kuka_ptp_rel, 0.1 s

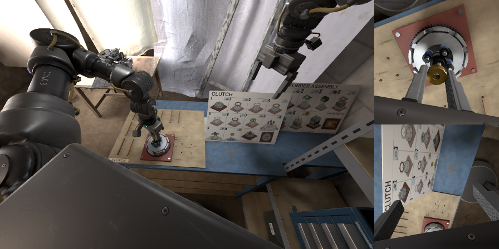R joints 134 -5 -139 73 -50 56 -145, 590 -65 402, 0 0 -100, -71 -70 0, 110. L joints 102 50 -120 136 -69 -9 160, 367 319 141, 0 -1 -100, 20 98 -1, 29. Torso joints 783. Base. Head 24 52. Camera 118 32 672, 56 25 -79, 41 -91 0

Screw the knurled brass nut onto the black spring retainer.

R: PTP_REL {A1 0.05, A2 -0.06, A3 0.07, A4 0.04, A5 -0.04, A6 -0.01, A7 0.08}
L: PTP_REL {A1 -0.09, A2 0.20, A3 -0.05, A4 0.09, A5 0.03, A6 -0.18, A7 -0.12}
L: GRIP(0.4)
